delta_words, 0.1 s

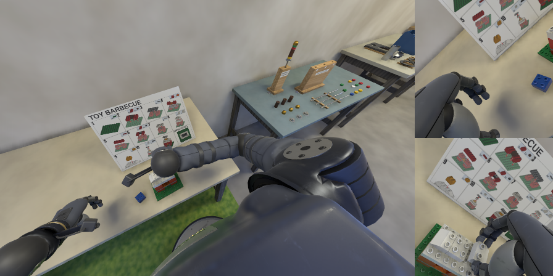R -176 523 246, 0 100 0, -52 0 85, 26, tips 14 26 124, 24 66 125, 7 67 125, -10 43 56, -22 42 51. L -383 541 74, 0 100 0, 40 0 -92, 50, tips 15 -14 124, 24 -79 125, 6 -79 125, -10 -41 66, -21 -39 59. Base. Head -37 53. Camera 663, 0 80 60, 100 0 0

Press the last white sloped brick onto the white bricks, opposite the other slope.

R down 1 tipaway 0 close 15t503529490i498485495m499485494r500500500l501499500 L right 0 open 1t500500500r500500500l500500500 B500500500 E501500
